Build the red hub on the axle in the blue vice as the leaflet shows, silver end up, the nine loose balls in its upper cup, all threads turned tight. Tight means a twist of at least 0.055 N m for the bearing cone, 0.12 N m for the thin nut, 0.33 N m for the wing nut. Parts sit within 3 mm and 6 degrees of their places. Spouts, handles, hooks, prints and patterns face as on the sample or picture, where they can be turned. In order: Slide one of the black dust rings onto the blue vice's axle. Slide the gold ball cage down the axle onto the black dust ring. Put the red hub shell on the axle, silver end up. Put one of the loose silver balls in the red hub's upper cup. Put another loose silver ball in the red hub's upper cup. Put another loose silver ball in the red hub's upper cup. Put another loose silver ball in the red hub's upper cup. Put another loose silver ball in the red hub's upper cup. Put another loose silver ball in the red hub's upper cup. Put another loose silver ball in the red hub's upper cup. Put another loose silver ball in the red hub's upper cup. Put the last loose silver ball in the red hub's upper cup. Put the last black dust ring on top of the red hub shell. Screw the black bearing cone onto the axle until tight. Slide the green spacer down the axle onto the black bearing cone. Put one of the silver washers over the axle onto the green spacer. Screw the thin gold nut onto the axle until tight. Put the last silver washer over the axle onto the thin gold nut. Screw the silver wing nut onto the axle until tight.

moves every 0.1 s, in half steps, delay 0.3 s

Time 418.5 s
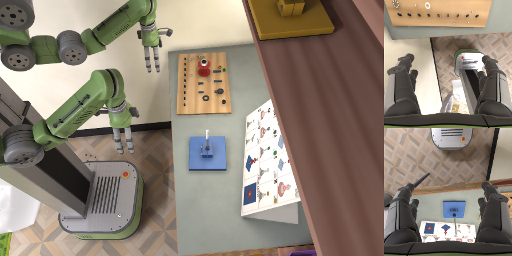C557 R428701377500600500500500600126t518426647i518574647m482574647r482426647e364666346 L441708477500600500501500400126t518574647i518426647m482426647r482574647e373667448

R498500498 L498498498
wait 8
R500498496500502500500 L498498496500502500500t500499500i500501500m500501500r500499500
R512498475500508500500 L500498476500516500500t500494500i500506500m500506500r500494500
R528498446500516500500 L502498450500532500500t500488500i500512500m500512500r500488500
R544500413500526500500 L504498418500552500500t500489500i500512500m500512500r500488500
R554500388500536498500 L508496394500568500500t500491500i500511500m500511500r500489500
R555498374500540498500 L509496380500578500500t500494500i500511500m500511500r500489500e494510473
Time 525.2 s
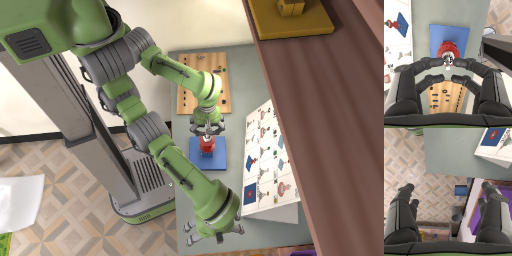C557 R499698295500600500598500521126t518426647i518574647m482574647r482426647e455661353 L496716388500600500400500494014t519515630i518485631m482486630r482514630e436657438

L513532621510480501500
L511550617512478501500
L512564611514478503500
L510572607514478503500
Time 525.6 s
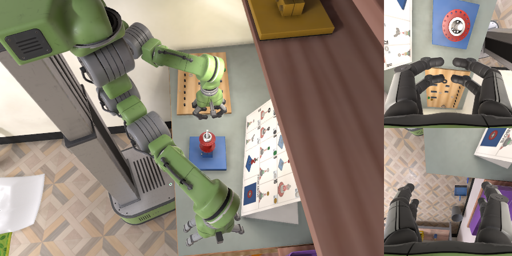C557 R499698295500600500598500521126t518426647i518574647m482574647r482426647e455661353 L498716405500600503401500488014t519515630i518485631m482486630r482514630e434660448

L510578605512476503500
L511582603510478503500
L511584599510482503500
L509582591510484501500
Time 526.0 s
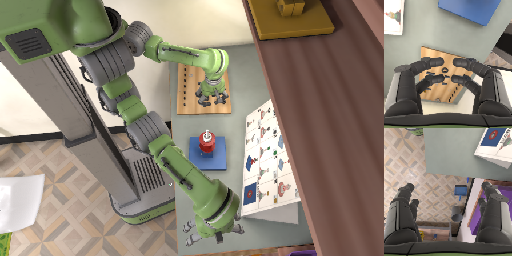C557 R499698295500600500598500521126t518426647i518574647m482574647r482426647e455661352 L501729433496599512404500471014t519515630i518485631m482486630r482514630e433666456

Re502498498 L507564571506488500500e511530519
L502544548
L500522524
L499506508502500498500
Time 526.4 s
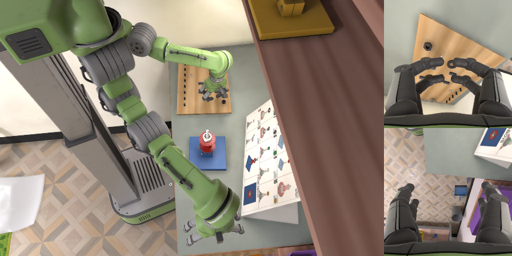C557 R499698295500600500598500521126t518426647i518574647m482574647r482426647e455661353 L504747454491598517410499457014t519515630i518485631m482486630r482514630e436672462

hold
hold
L498514500
L498530500t500497500i500504499m500503500r500498500
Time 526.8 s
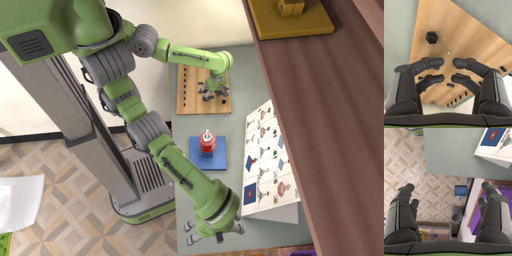C557 R499698295500600500598500521126t518426647i518574647m482574647r482426647e455661353 L505753460490598518411500455014t519515630i518485631m482486630r482514630e437676464

L498532500t500494500i500506499m500505500r500496500
L496522502r500496500
L496510502t500496500i500505500m500505500r500495500
Lt500497500i500505500m500505500r500495500
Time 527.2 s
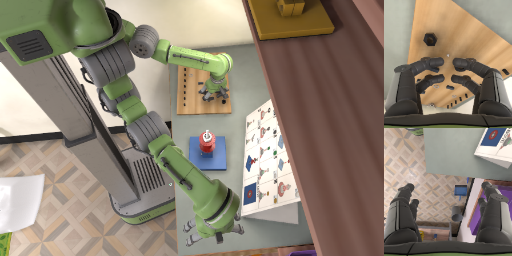C557 R499698295500600500598500521126t518426647i518574647m482574647r482426647e455661353 L504757460490598519411500454013t519514630i518486631m482486630r482514630e437676464

Lt500497500i500505500m500505500
Lt500501500i500501500m500502500
Lt500499498i500503497m500502498r500498498
Lr500498498
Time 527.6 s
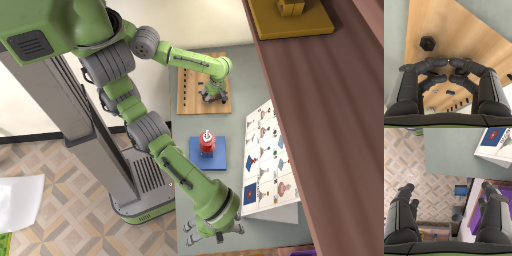C557 R499698295500600500598500521126t518426647i518574647m482574647r482426647e455661353 L504760460490598519411500455001t519509630i518492631m482492631r482508630e437677464

L498496500t500497499i500504498m500503498r500497498
L499482492
L495462482
L493436459496496498500
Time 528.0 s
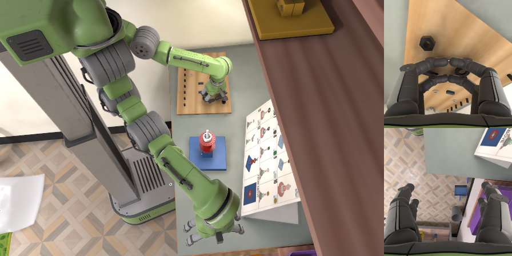C557 R499698295500600500598500521126t518426647i518574647m482574647r482426647e455661353 L504760460490598519411500455001t519509630i518493631m482494630r482507630e437677464

L488416439494492498500
L488408423494490498500
L486410413492490497500
L485412405490488495500
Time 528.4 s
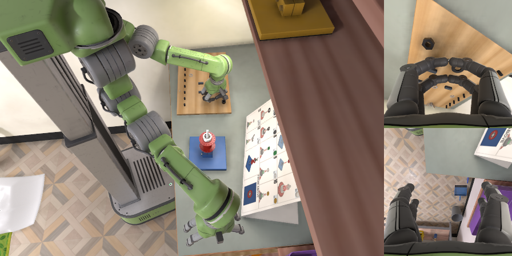C557 R499698295500600500598500521126t518426647i518574647m482574647r482426647e455661353 L504752456491598518411500454001t519509631i518492631m482494630r482507630e436675463

L485416403490486495500
L483422399490486495500
L484428395490486495500e505462462
L484436389490488495500e509466457
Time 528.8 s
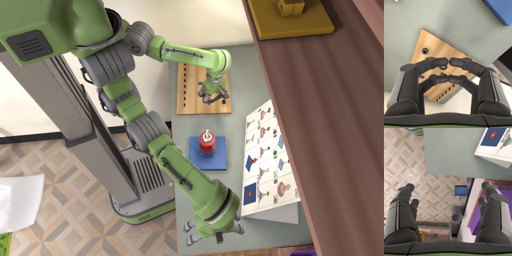C557 R499698295500600500598500521126t518426647i518574647m482574647r482426647e455661353 L502733438494599512415501447000t519509631i518492631m482494630r482507630e434667458

L482446386492488495500e509466453
L480464384492488495500e510472447
L482480386492490495500e512480445
L485492409494494498500
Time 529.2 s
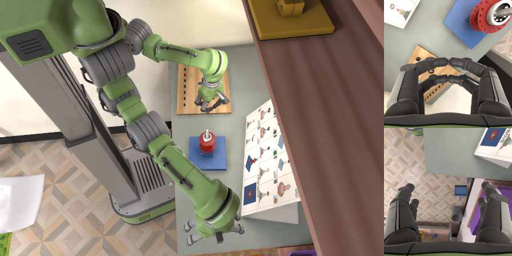C557 R499698295500600500598500521126t518426647i518574647m482574647r482426647e455661353 L499718415497600505421501439000t519509631i518492631m482494630r482507630e434659450

L489500437496496498500
L494502469
L496500494
hold
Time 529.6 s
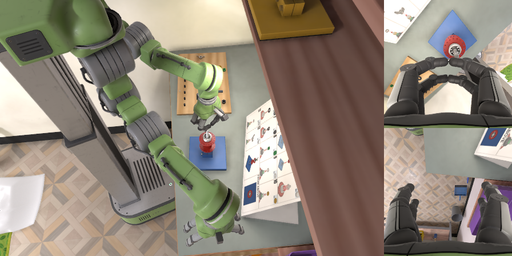C557 R499698295500600500598500521126t518426647i518574647m482574647r482426647e455661353 L496713391499600501425500434000t519509631i518492631m482494630r482507630e436654439

hold
L498520502
L498542502
L496554504
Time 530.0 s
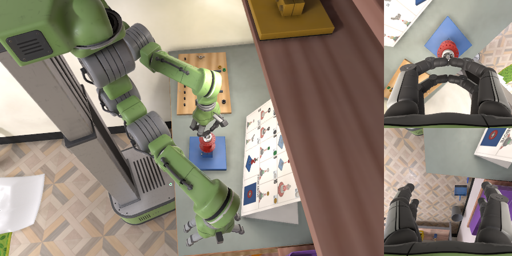C557 R499698295500600500598500521126t518426647i518574647m482574647r482426647e455661353 L496713387500600500426500433000t519509631i518492631m482494630r482507630e436653437

L494550506
L491538507
L489524509i500503498m500502499r500498499
Lt500499500i500501500m500501500r500499500
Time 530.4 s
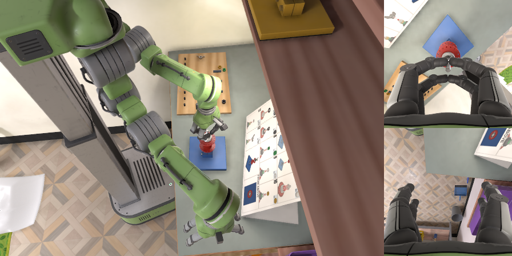C557 R499698295500600500598500521126t518426647i518574647m482574647r482426647e455661353 L496721387500600501426500433000t519509631i518492631m482494630r482507630e437657437

Lt500501500i500499500m500499500r500501500
L496500502t500502500i500499500
Lt500503500i500498500m500498500r500502500
Lt500503500i500497500m500497500r500503500
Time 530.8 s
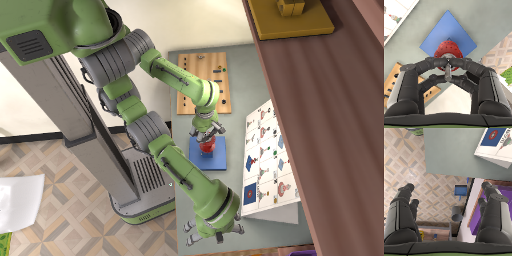C557 R499698295500600500598500521126t518426647i518574647m482574647r482426647e455661353 L495727389500600500426500433001t519509631i518492631m482494630r482507630e435660438

Lt500505500i500493500m500494500r500505500
Lt500503500i500493500m500494500r500505500
Li500496500
hold
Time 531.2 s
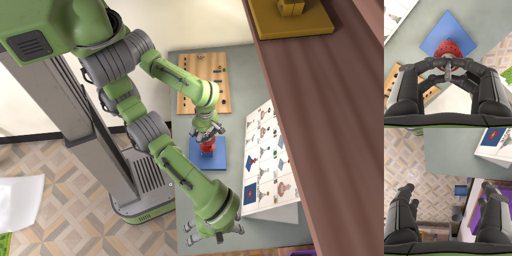C557 R499698295500600500598500521126t518426647i518574647m482574647r482426647e455661353 L495727389500600500426500433005t519511631i518491631m482492630r482509630e435660438

hold
hold
L502476496
L507452492
L504438496
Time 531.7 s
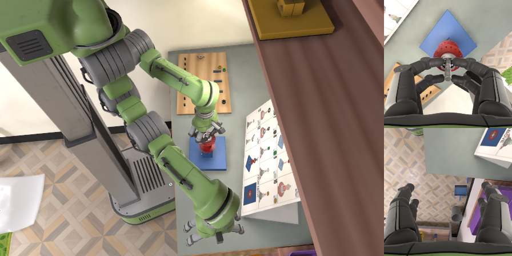C557 R499698295500600500598500521126t518426647i518574647m482574647r482426647e455661353 L495727389500600500426500433014t519514631i518485631m482486630r482514630e435660438

L495442510
L481468541500496500500
Re502498498 L467500574500490500500e460526551
Re502508496 L455520601500484500500e473522534
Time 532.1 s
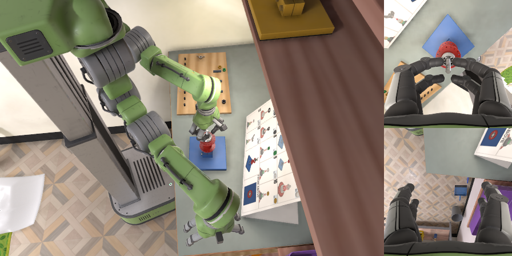C557 R499698295500600500598500521126t518426647i518574647m482574647r482426647e455661353 L496719388500600500426500433014t519514631i518485631m482486630r482514630e436656437

L449526617500476502500
L447534620500470500500
L447542618500468500500
L450550615502466500500
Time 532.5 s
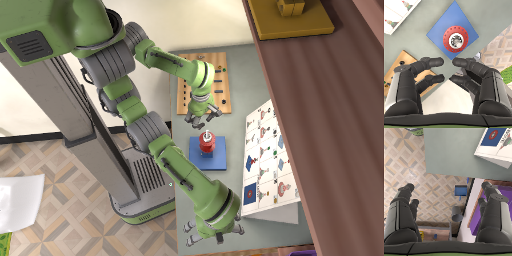C557 R499698295500600500598500521126t518426647i518574647m482574647r482426647e455661353 L490717401500600500430500428014t519514631i518485631m482486630r482514630e428658447

L450556613502466502500
L450562613502466502500
L452564611502466500500
L452566609502466500500
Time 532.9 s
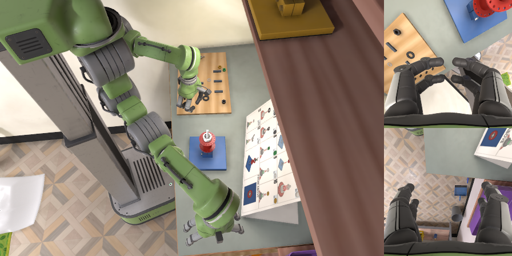C557 R499698295500600500598500521126t518426647i518574647m482574647r482426647e455661352 L480725425501600499449500414014t519514631i518485631m482486630r482514630e411664463

L452566605502468500500
L454570603502472500500
L459566597502478500500
L466554576502484500500
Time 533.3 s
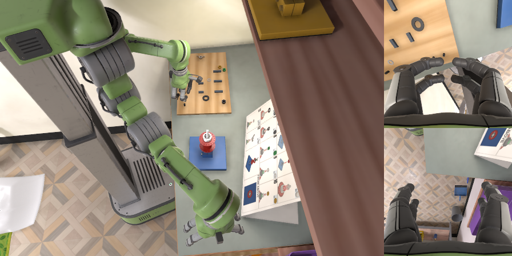C557 R499698295500600500598500521126t518426647i518574647m482574647r482426647e455661352 L470738449500600499472499404014t519514631i518485631m482486630r482514630e396669472

L476538552
L486518527502498498500
L493506510
hold
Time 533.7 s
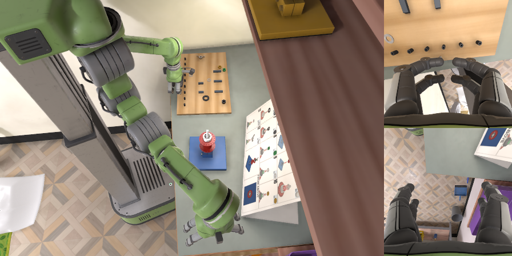C557 R499698295500600500598500521126t518426647i518574647m482574647r482426647e455662352 L461752468500600499489499401014t519514631i518485631m482486630r482514630e386672473

L500500502500500500500
hold
L500502502
L500516500
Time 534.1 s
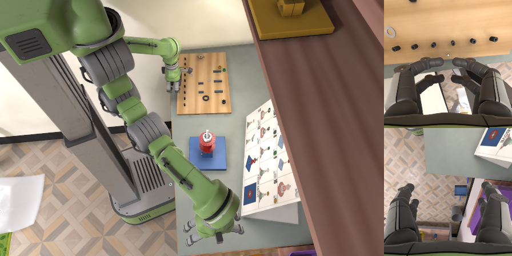C557 R499698295500600500598500521126t518426647i518574647m482574647r482426647e455662352 L459754472500600500490500401014t519514631i518485631m482486630r482514630e384673473

L498530500t499496500i500503500m500503501r500498501
L498530502t499493500i500505500m500505501r500496501
L500522502i500505500m500505500r500495500
L498512502t500495500i500505500m500506500r500495500
